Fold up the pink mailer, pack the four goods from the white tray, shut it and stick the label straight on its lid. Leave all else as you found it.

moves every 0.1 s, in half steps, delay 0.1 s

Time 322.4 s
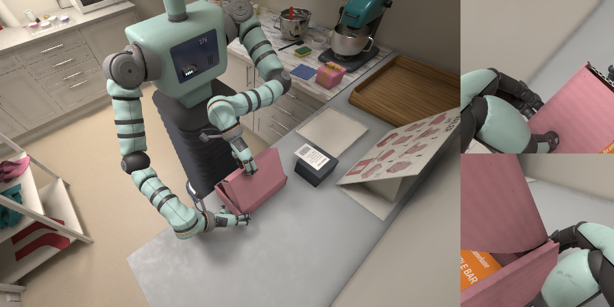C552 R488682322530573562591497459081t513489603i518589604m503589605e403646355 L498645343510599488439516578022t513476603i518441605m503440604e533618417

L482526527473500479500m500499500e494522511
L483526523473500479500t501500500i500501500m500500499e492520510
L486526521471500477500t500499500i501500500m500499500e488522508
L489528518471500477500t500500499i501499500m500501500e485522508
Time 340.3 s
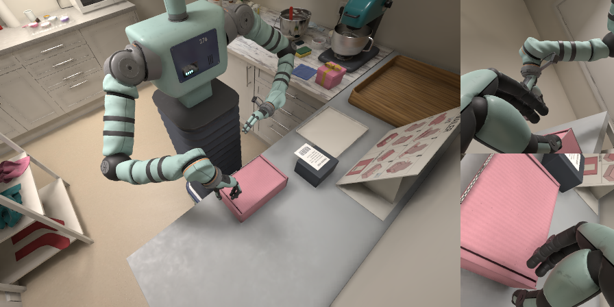C552 R482659326487597479595518526027t513520604i518558605m503559605e398632342 L503657397436556447511575565024t513479604i518442606m504442605e553634502

L552500486477468502500
L554504489479466500500
L556506493482464500500
L557508495485464498500
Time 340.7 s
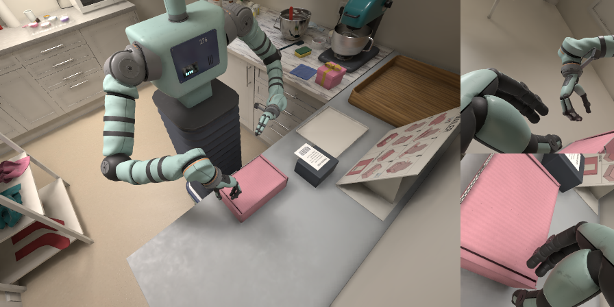C552 R482659326487597479595518526027t513520604i518558605m503559605e398632342 L515657393451544425496585552024t513479604i518442606m504442605e538644508

L560510498486464496500
L559510500486464496500
L561512505489462497500
L562516509492462494500
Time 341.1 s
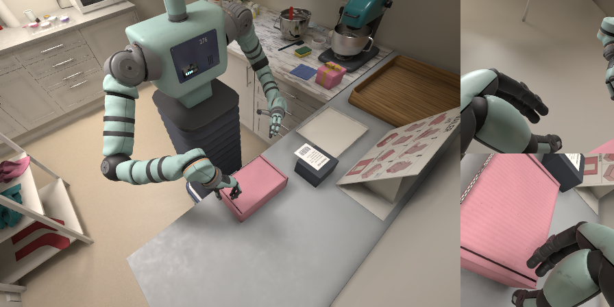C552 R482660326487597479595518526027t513520604i518558605m503559605e398632342 L529660392474535410486591540024t513479604i518442606m504442605e524652509

L562516512495462494500
L560518516495462494500
L550516514496468496500
L538510509497476497500
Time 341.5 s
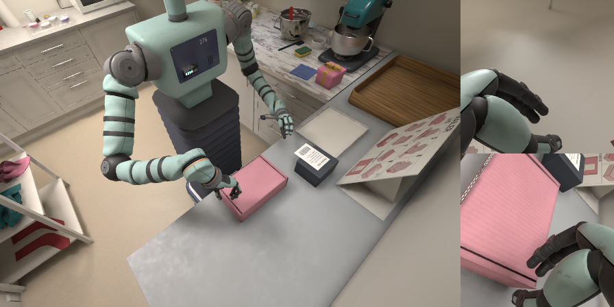C552 R482660326487597479595518526027t513520604i518558605m503559605e398632342 L544664395502531405480593530024t513479604i518442606m504442605e511656507

L521504505499486499500
hold
L500496500500498500500
hold
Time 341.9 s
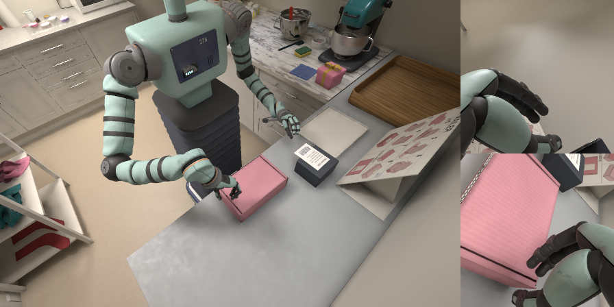C552 R482660326487597479595518526027t513520604i518558605m503559605e398632342 L550666396513530405478594527024t513479604i518442606m504442605e506658505

hold
L497496500e524492508
Le550484520
L500496503499500499500e560480522
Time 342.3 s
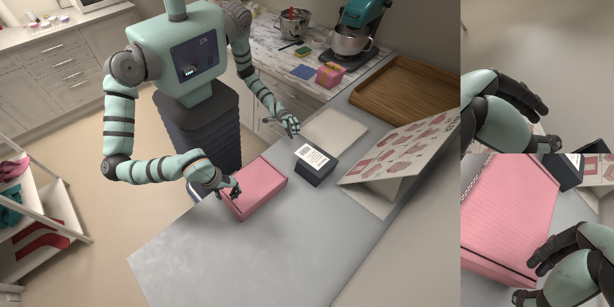C552 R482660326487597479595518526027t513520604i518558605m503559605e398632342 L550666396513530406478594527024t513479604i518442606m504442605e508657505

Le564478518
L499498501e566472513
Le570470509
Le575466503
